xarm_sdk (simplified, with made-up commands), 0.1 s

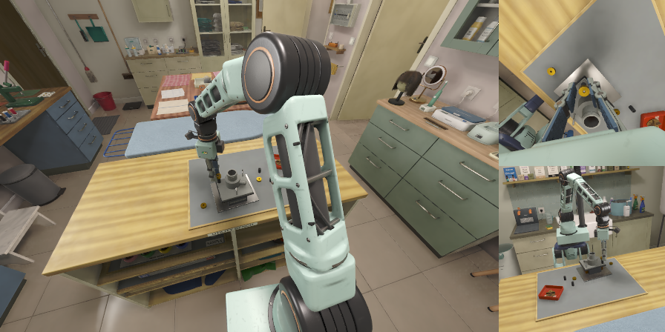R 517 187 124, 0 1 -100, 96 -29 0, 28. Base. Camera 2 123 649, 71 -11 -69, -16 -99 0
arm.set_servo_cartesian([517.0, 187.1, 123.7, -179.8, -0.4, 72.9])
arm.set_gripper_position(175)
base.move(0.0, 0.0, 0.0)

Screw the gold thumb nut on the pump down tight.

arm.set_servo_cartesian([510.0, 175.0, 124.7, -179.9, -0.6, 72.9])
base.move(-0.1, 0.0, 0.0)
